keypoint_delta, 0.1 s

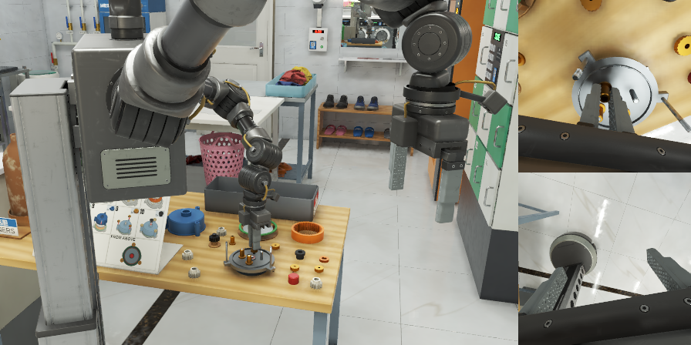R 223 259 649, 0 100 0, 26 0 -96, 110. L -10 703 1360, 0 100 0, 52 0 -86, 13. Base. Camera 765, 0 33 94, 100 -1 0

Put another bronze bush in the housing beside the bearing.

R500500500 L500506500494500511507500489 B500500500
